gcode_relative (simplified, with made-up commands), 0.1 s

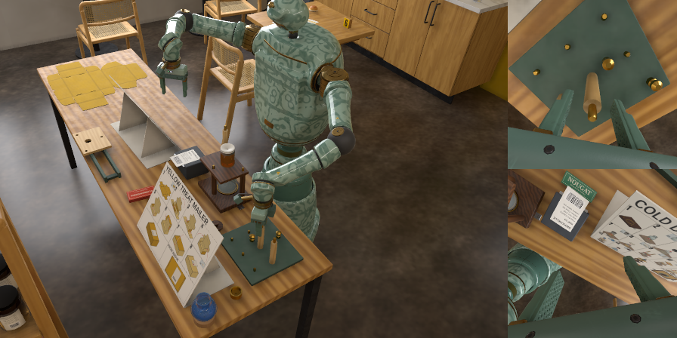R 468 -243 349, 1 0 -100, 66 -76 0, 79. L 509 394 122, -2 1 -100, -83 -56 1, 50. Base. Camera 1222 1173 1292, -49 -58 -65, -78 62 4

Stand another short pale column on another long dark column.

T2 G91 G1 X0.0 Y0.1 Z-9.7
